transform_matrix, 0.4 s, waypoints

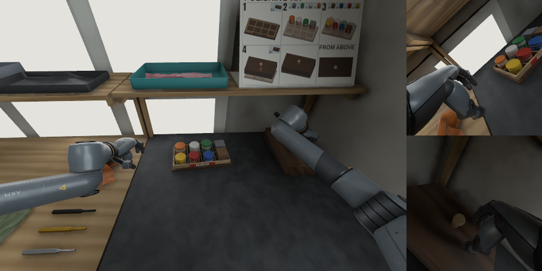R 685 -414 90, 2 -10 -99, 28 -96 10, 52, tips 17 13 124, 27 80 125, 6 82 125, -13 40 67. L 543 288 123, 24 -1 -97, -97 6 -24, 53, tips 17 -12 124, 27 -81 125, 6 -81 125, -13 -40 66. Base. Head 3 38. Camera 137 4 565, 79 4 -62, 5 -100 0
right matrix: 0.961 0.277 0.024 0.685 0.278 -0.955 -0.101 -0.414 -0.005 0.103 -0.995 0.090; gripper: 0.052; thumb: 0.017 0.013 0.124; index: 0.027 0.080 0.125; middle: 0.006 0.082 0.125; ring: -0.013 0.040 0.067
left matrix: -0.061 -0.968 0.244 0.543 -0.998 0.061 -0.008 0.288 -0.007 -0.244 -0.970 0.123; gripper: 0.053; thumb: 0.017 -0.012 0.124; index: 0.027 -0.081 0.125; middle: 0.006 -0.081 0.125; ring: -0.013 -0.040 0.066
base: 0.000 0.000 0.000
head: 0.050 0.665

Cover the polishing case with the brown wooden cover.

right matrix: 0.965 0.261 0.022 0.716 0.261 -0.961 -0.089 -0.410 -0.002 0.092 -0.996 0.086; thumb: 0.017 0.012 0.124; middle: 0.006 0.082 0.124
left matrix: -0.391 -0.880 0.269 0.523 -0.920 0.375 -0.109 0.327 -0.005 -0.290 -0.957 0.126; thumb: 0.016 -0.012 0.124; index: 0.026 -0.082 0.125
